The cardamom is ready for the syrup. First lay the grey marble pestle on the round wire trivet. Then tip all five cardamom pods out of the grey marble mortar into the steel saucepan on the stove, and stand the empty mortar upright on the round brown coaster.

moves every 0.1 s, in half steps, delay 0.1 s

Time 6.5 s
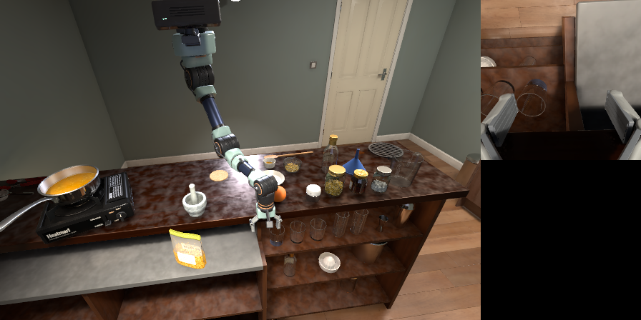C531 R515702430500600500401500488096e475634494

hold
R495496495498498502500
R488490488495494505500
R479480479491490507500
R469474472490486512500
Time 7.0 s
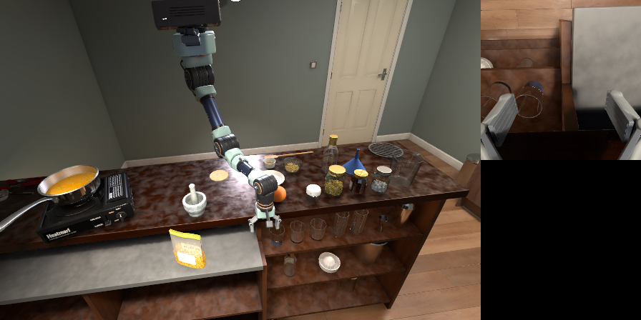C531 R514701428498600498401497485096e475634494

R460464464488482516500
R454456461485480521500
R448450463486478524500
R444446466486476528500
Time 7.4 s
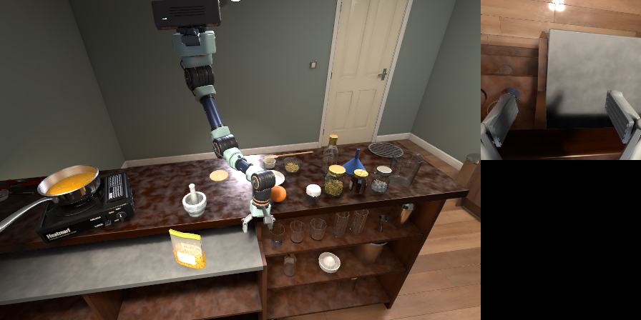C531 R507694422489599489404487475096e474634494

R445446472490476530500
R446446480493476531500
R450450489495478531500
R453452495497478533500
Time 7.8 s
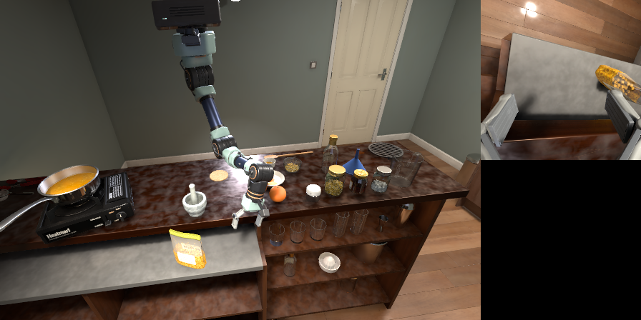C531 R494681416471593477416463459096e473635494

R456456501501478532500
R458460504503478534500
R461464510507478533500
R466468513509478533500
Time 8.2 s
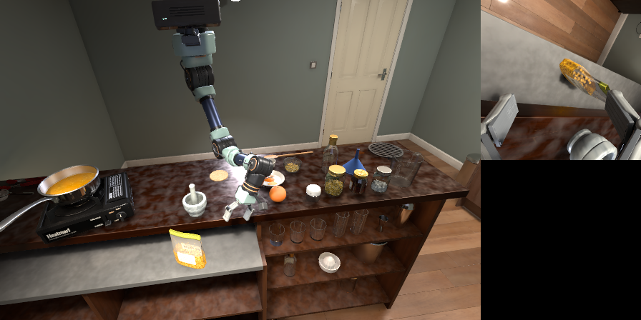C531 R486673416457586472432449448096e472637497

R466470517511478533500
R467474521511480531500
R469476521513480530500
R471480523515482530500
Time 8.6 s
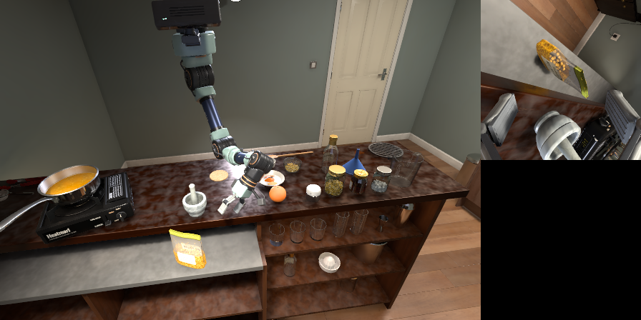C531 R478666420442576470456440433096e472639500

R473482524517482532500
R474484526519482530500
R474484526521482529500
R476486526519484530500
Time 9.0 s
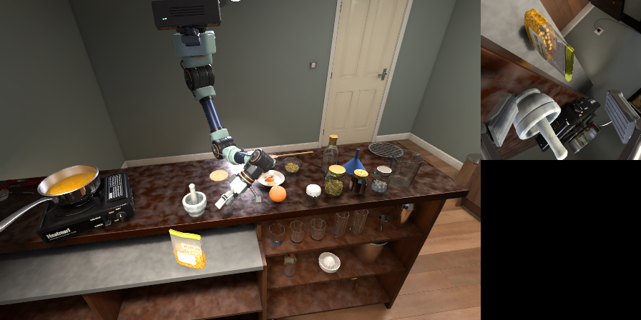C531 R472662425431566470479442421096e471641504

R476488528521484529500
R474488530521484529500
R474490528521486529500
R474492530523488529500
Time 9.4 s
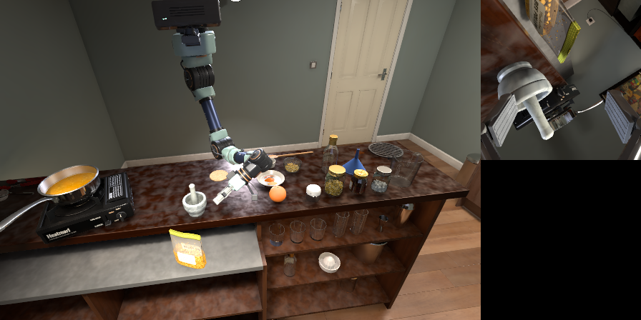C531 R467660430423557470498451413096e469644508

R474490530523488529500
R472490531525488529500
R474492528522490527500
R474492528522490525500
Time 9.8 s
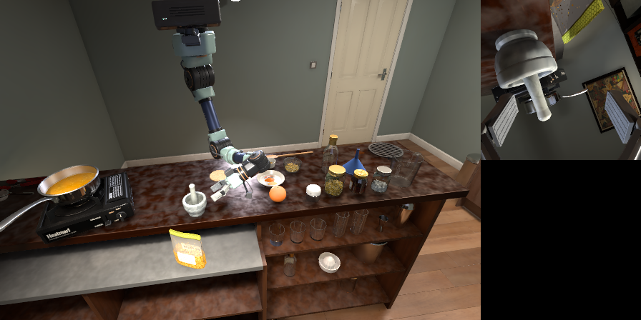C531 R462658436416545471515468406096e466646514

R474494528520492523500
R476494526518494524500
R477494524515494522500
R481492519513496518500
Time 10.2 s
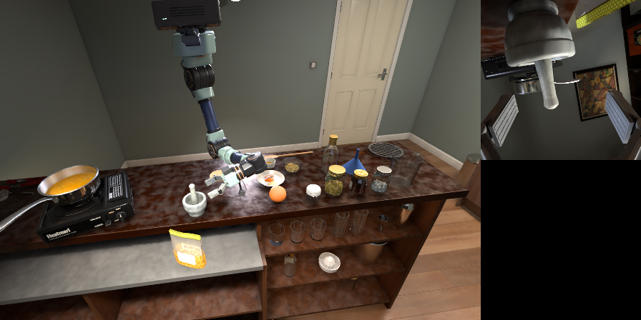C531 R456656443410533471526488404096e463649519

R481494519513498516500
R484496517510498515500
R488498512507498509500
R495498505
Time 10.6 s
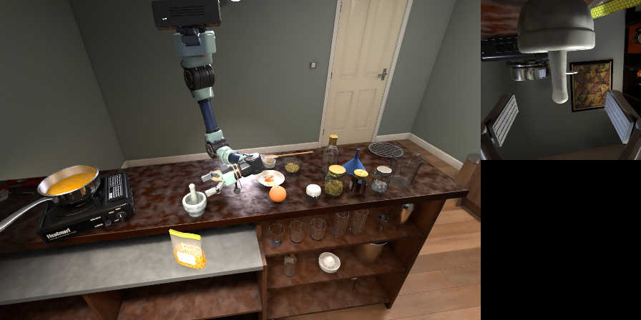C531 R453655446408526472529498404096e460650523

hold
hold
R489504496500500500471
R476510491500500500460
R466514489500500500460
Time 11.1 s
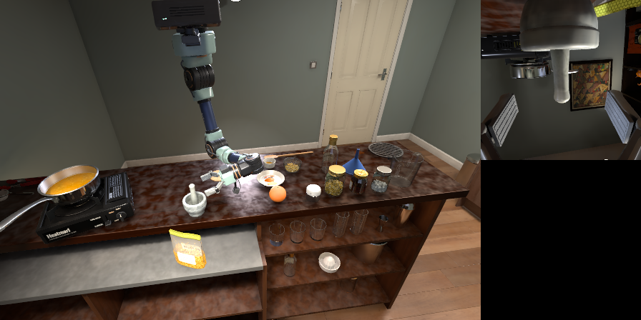C531 R451655447408525472529500404094e459651524

R464516489500500500462
R468514491
R474510492
R481508493
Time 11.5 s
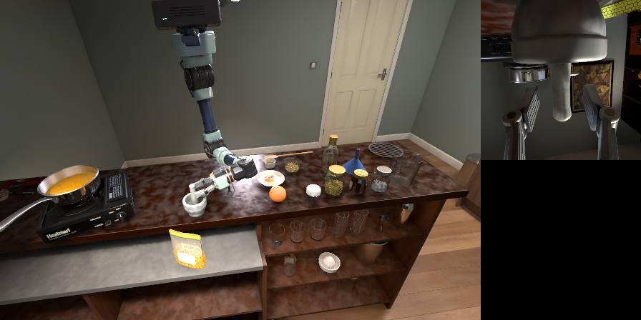C531 R444658444407525472529500404047e457651525

R485506496
R491504497
hold
hold
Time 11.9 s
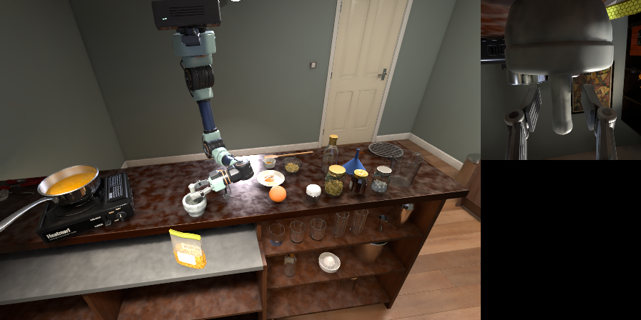C531 R441659443407525472529500404048e456652525

R500500500500500500460
R500500500500500500460
R500500500500500500460
R500500500500500500465
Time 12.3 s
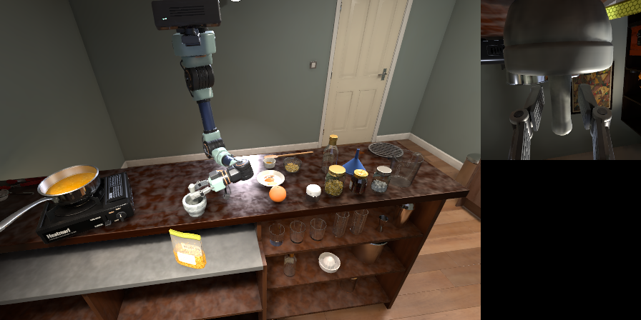C531 R441659443407525472529500404035e456651525

hold
hold
hold
hold
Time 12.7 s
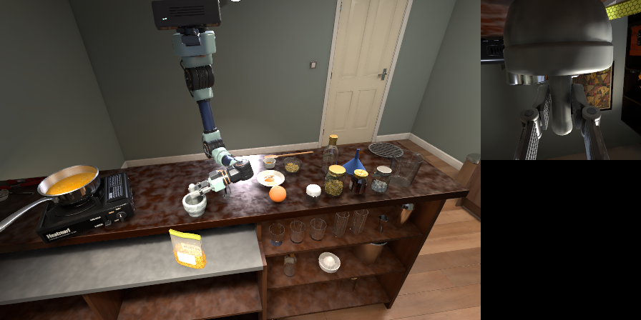C531 R441659443407525472529500404024e456651525

R500484500
R500466500
R500450500
R500440500
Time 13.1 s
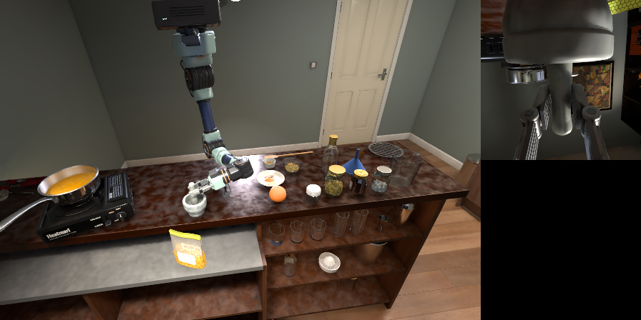C531 R441657443408525472529500404024e456651525

R500442500
R500448500
R500468500
R500488500
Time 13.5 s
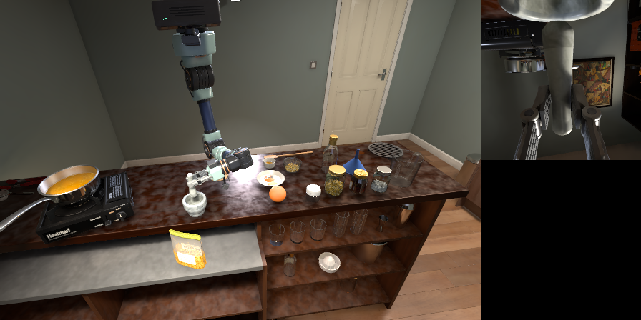C531 R441644443408526472529500404024e457651523

hold
hold
R520494497495498497500
R542488494491498491500
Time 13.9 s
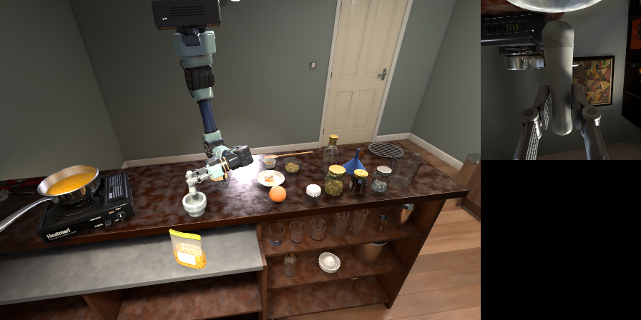C531 R441643443408525472529500404024e457651522

R564482492488496488500
R577480490483494484500
R594478490481490481500
R603478488479488479500
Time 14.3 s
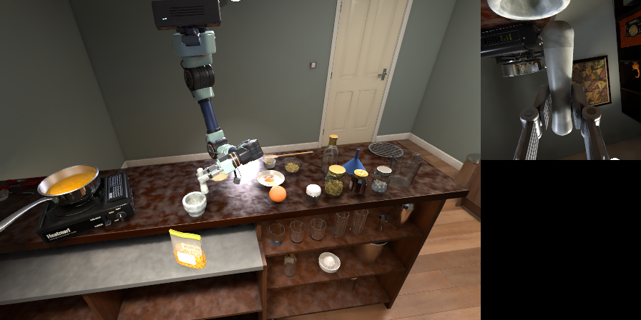C531 R453640442411530467532489406024e462649519

R609480487479486479500
R613482487479484479500
R612484489478486477500
R616484490480486475500
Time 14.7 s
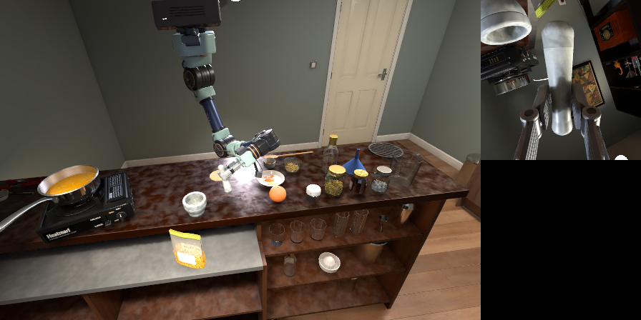C531 R475636439419536453537470412024e472645516

R616484490482488472500
R614484489484490472500
R610484489488494474500
R612482489490496473500
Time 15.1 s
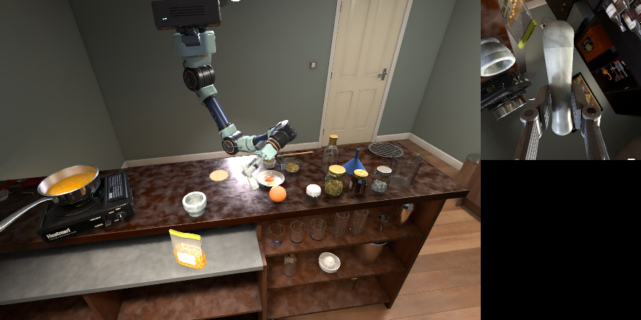C531 R502632437432543441536450421024e484640513

R605482488490496473500
R596482489492496475500
R585482489494498477500
R581482488497498478500
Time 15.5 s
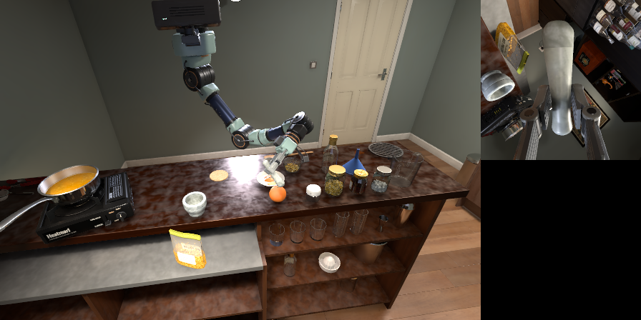C531 R523629435441551437528440425024e496630509

R569486487497498480500
R559488489497498482500
R535492493
hold
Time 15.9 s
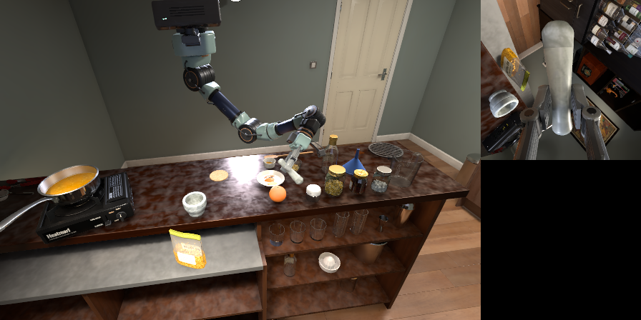C531 R535626433447556436521435427024e504621507

hold
hold
hold
B498504500
B494511500
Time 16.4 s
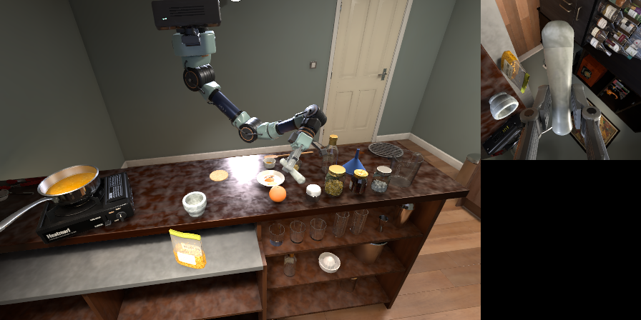C531 R536626433448557436520435427024e505620506

B489519500
B485527500
B481534500
B477541500
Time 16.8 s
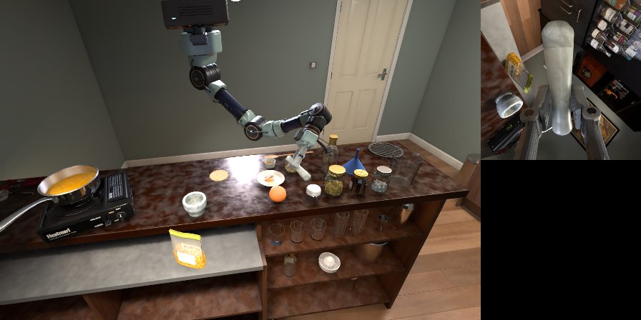C531 R544626438448557436520435427024e512620511

B473547500
B470552500
B467557500
B466559501
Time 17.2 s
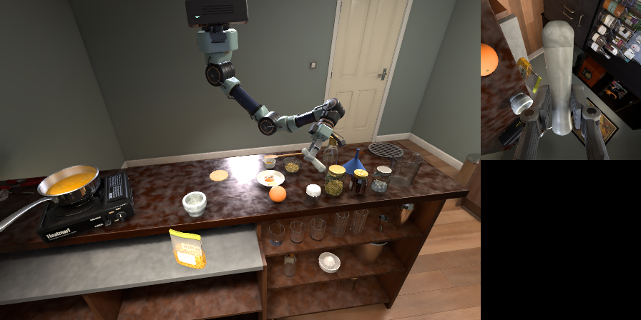C531 R563626452448557436520435427024e529620524

B465561501
B464563500
B463564500
B464563500
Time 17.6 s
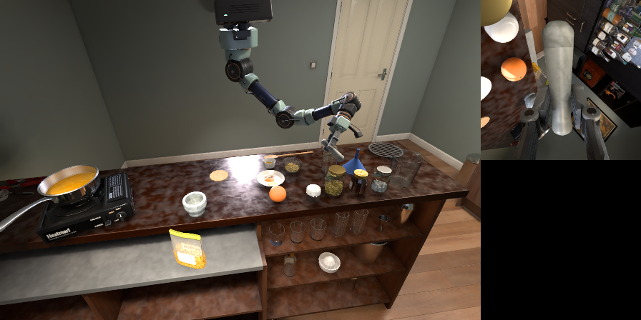C531 R584626468449557436520435427024e552620542

B465562500
B467558500
B469555500
B471550500
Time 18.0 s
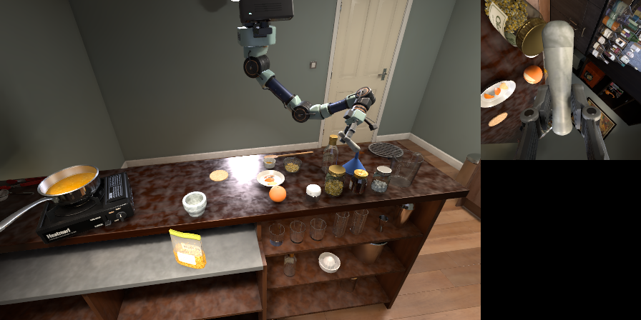C531 R610626488448557436520435427024e576620559

B475543500
R500500500 B478538500
B483531501
B487523500
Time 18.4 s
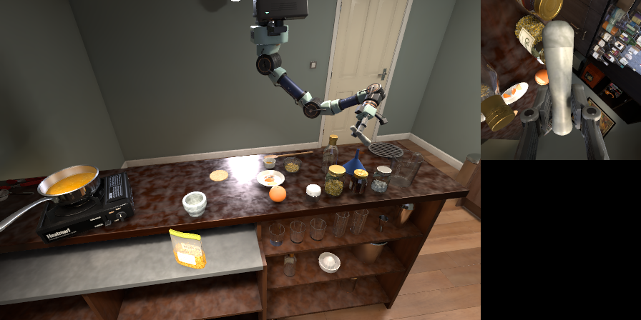C531 R627626500449557436520435427024e594620572

B491516500
B495508500
hold
hold
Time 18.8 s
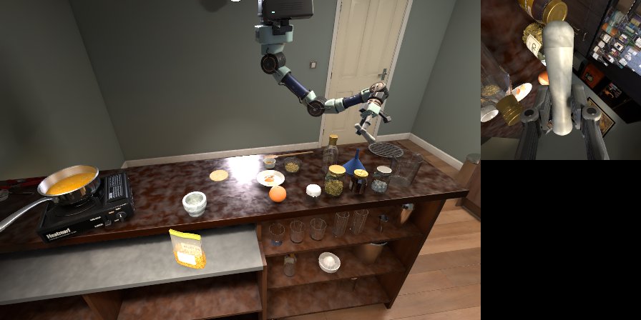C531 R632626504449557436520435427024e601620578

hold
hold
R516510512501502494500
R532522525504504485500
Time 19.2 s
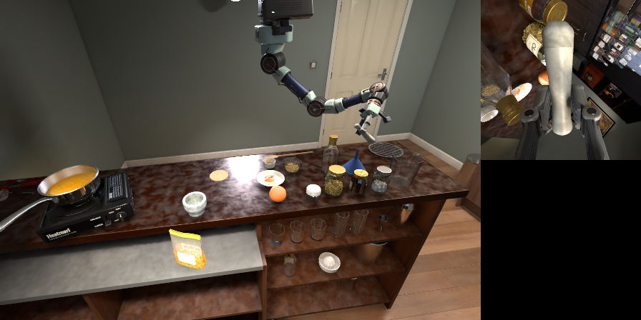C531 R632626504449557436520435427024e600620577

R548530539507504477500
R558536546510506472500
R567542555512508470500
R574546560513510468500
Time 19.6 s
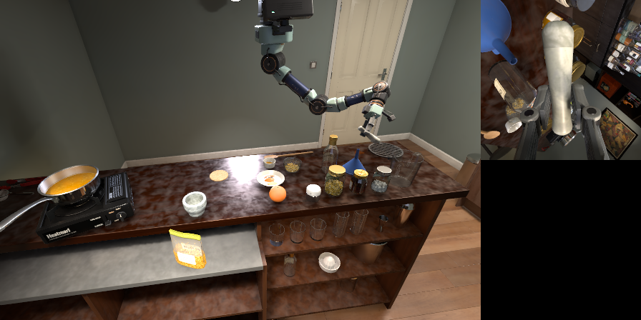C531 R643633512456568441506436423024e603619580

R574546562515512465500
R574546562517512465500
R572546564517512465500
R572542562517514465500
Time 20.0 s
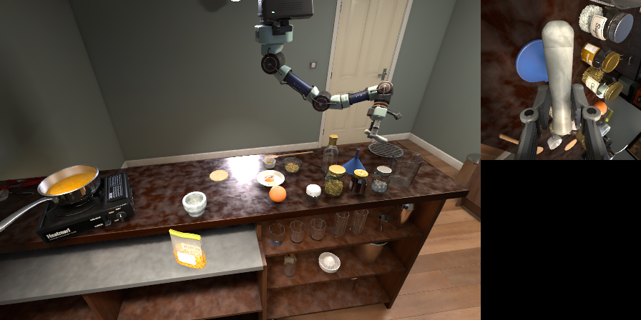C531 R658643525469582451485445418024e608615583

R570540562519514467500
R570538562519514467500
R568538562520514469500
R566536559520516469500
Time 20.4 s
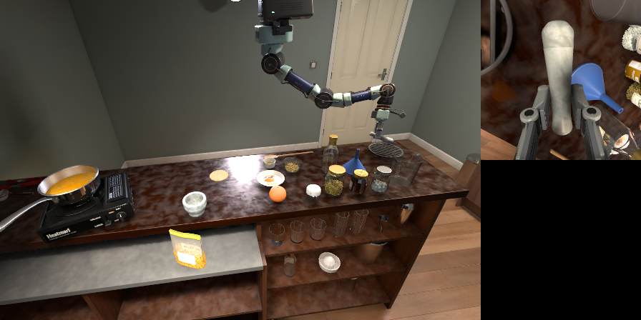C531 R672651538485592464466461414024e611612585

R563534555520516471500
R558530552518514473500
R552526547516512475500
R545524542515512478500
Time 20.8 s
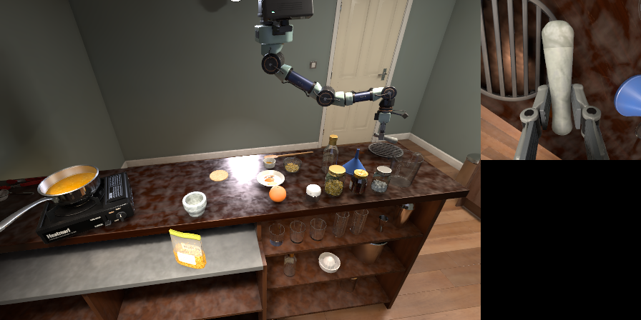C531 R685658549500597478451480415024e613609587

R540520536513510480500
R537516533511510482500
R533516529510508484500
R526512522508506487500
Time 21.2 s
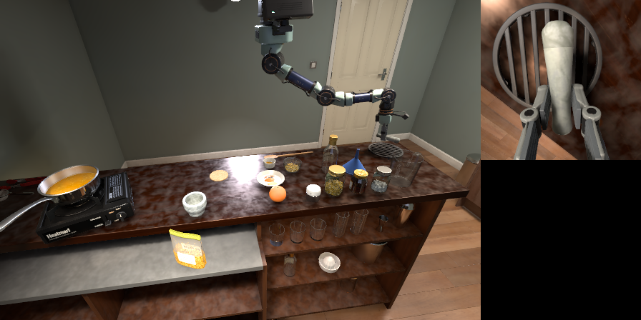C531 R693662557511598486442495418024e614609589

R514506512
R505502503502502498500
hold
hold
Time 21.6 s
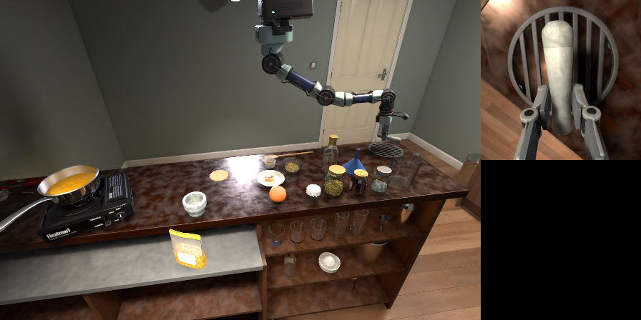C531 R696664559515598489441500419024e614609589

hold
hold
R500512500
R498528498
R496540499
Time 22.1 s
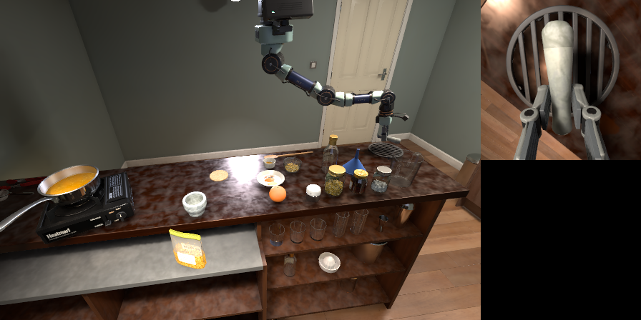C531 R696665559515598489441500420024e614609589

R496542499500500498500
R496540501
R498532500
R502524500
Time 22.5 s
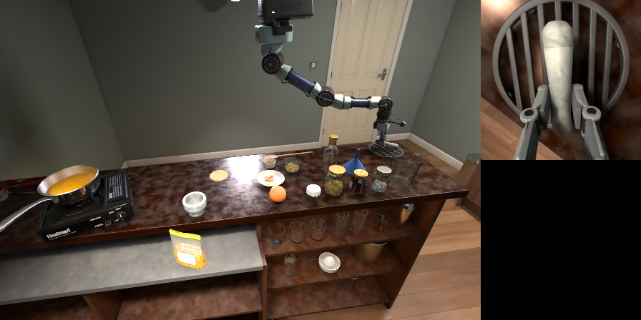C531 R695673559515598489441500420024e613610589

R502516500
R500508500
hold
hold
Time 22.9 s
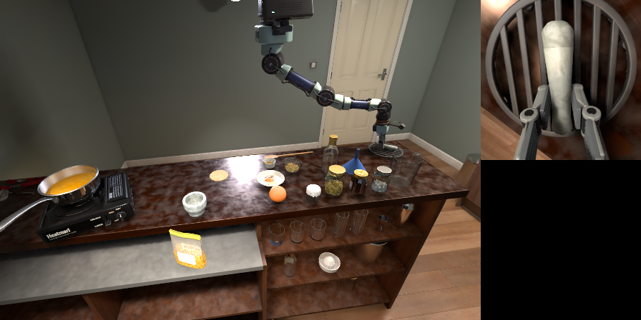C531 R695677559515598489441500420024e614610589

R500500500500500500510
R500500500500500500507
hold
hold
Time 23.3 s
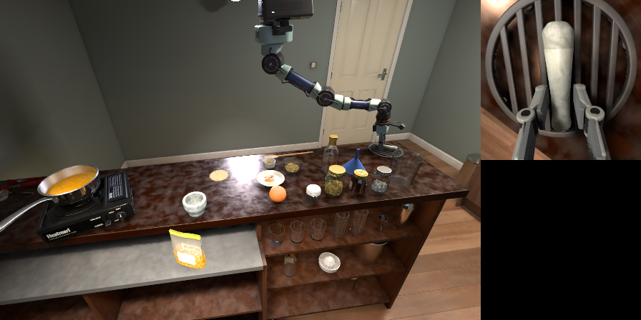C531 R695677559516598489441500420031e613610589

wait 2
R500498500500500500517
R500486500
R500468498
R499448496500502500500
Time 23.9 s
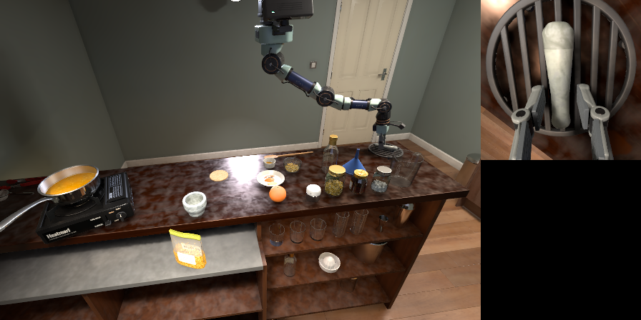C531 R695676559516598489441500420043e613610589

R496436488500504500500
R486438462500514500500
R474444433500524500500
R464450412500530498500
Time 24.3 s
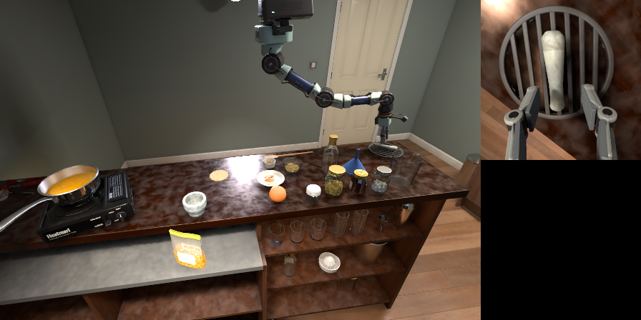C531 R693664556516598488437500422048e612611588

R461450405497534496500
R457452405497534494500
R458452407497534494500
R456454408497532494500
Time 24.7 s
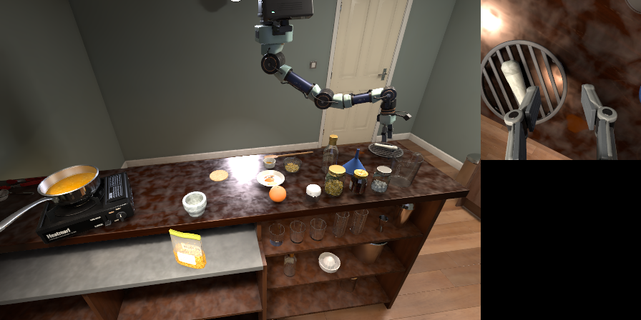C531 R686654537515597483421502439048e609611580

R458452409495532495500
R459458417495530495500
R462462423497530492500
R463466429497526492500
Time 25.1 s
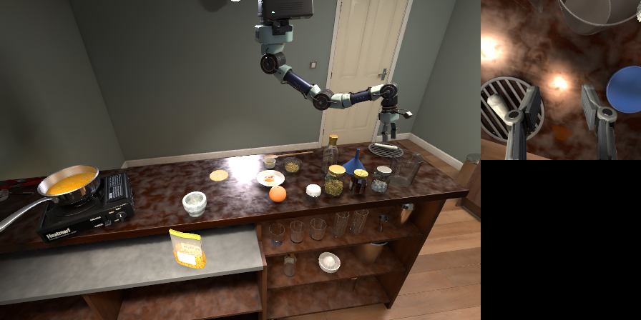C531 R677644519515596478409505458048e606609571

R466470434495522495500
R471474442495520495500
R477478453497518494500
R486488472
